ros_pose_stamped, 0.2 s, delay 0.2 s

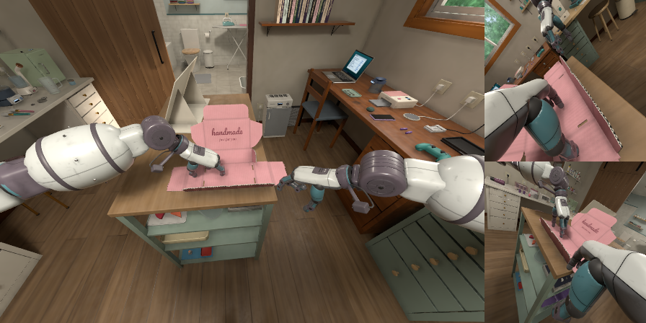R 496 -214 40, 1 20 -98, 73 67 15, 58, tips 21 4 153, 21 112 155, 8 54 93. L 645 83 24, 21 3 -98, 2 100 4, 59, tips 21 -4 153, 21 -112 154, 9 -55 93. Base. Head -6 46. Camera 217 -8 524, 69 -7 -72, -10 -99 0
right_pose: {position: {x: 0.4955, y: -0.2139, z: 0.0401}, orientation: {x: -0.396, y: -0.912, z: -0.096, w: 0.034}}
right_gripper: {position: 0.0583}
right_thumb: {thumb_x: 0.0211, thumb_y: 0.0045, thumb_z: 0.1529}
right_index: {index_x: 0.0209, index_y: 0.1120, index_z: 0.1547}
right_middle: {middle_x: 0.0082, middle_y: 0.0544, middle_z: 0.0929}
left_pose: {position: {x: 0.6449, y: 0.0833, z: 0.0244}, orientation: {x: 0.011, y: 0.994, z: 0.017, w: 0.106}}
left_gripper: {position: 0.0587}
left_thumb: {thumb_x: 0.0213, thumb_y: -0.0042, thumb_z: 0.1532}
left_index: {index_x: 0.0211, index_y: -0.1120, index_z: 0.1543}
left_middle: {middle_x: 0.0087, middle_y: -0.0546, middle_z: 0.0930}
base: {forward: 0.0000, left: 0.0000, turn_left: 0.000}
head: {pan: -0.105, tilt: 0.803}

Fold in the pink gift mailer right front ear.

right_pose: {position: {x: 0.5211, y: -0.1878, z: 0.0359}, orientation: {x: -0.396, y: -0.912, z: -0.096, w: 0.036}}
right_gripper: {position: 0.0582}
right_thumb: {thumb_x: 0.0211, thumb_y: 0.0046, thumb_z: 0.1529}
right_index: {index_x: 0.0208, index_y: 0.1121, index_z: 0.1547}
right_middle: {middle_x: 0.0080, middle_y: 0.0544, middle_z: 0.0926}
left_pose: {position: {x: 0.6448, y: 0.0827, z: 0.0149}, orientation: {x: 0.013, y: 0.994, z: 0.033, w: 0.103}}
left_gripper: {position: 0.0629}
left_thumb: {thumb_x: 0.0212, thumb_y: -0.0042, thumb_z: 0.1532}
left_index: {index_x: 0.0234, index_y: -0.1197, index_z: 0.1542}
left_middle: {middle_x: 0.0088, middle_y: -0.0541, middle_z: 0.0925}
base: {forward: -0.0002, left: -0.0002, turn_left: 0.000}
head: {pan: -0.107, tilt: 0.803}
